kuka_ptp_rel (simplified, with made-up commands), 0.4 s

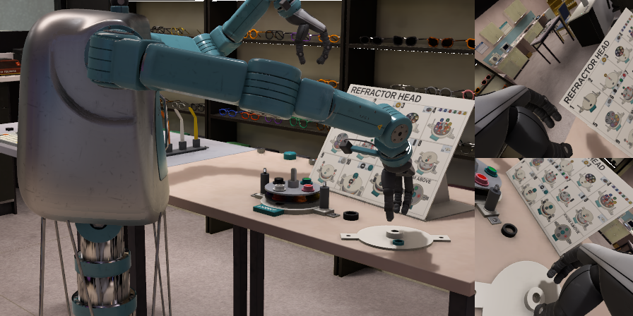R joints 88 34 -102 64 112 -39 -32, 616 -188 921, -1 0 -100, 64 77 0, 44, tips 15 17 125, 24 76 126, 7 77 125. L joints 79 47 -34 97 52 -106 35, 550 347 1195, 0 0 -100, -98 -18 0, 36, tips 15 -21 125, 24 -72 125, 6 -73 125. Torso joints 342. Base. Camera 123 -1590 1340, 11 97 -21, 99 -12 0

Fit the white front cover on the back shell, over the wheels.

R: PTP_REL {A1 -2.05, A2 -0.41, A3 0.56, A4 -1.14, A5 -0.35, A6 1.42, A7 -1.38}
R: GRIP(44.4)
L: GRIP(36.5)
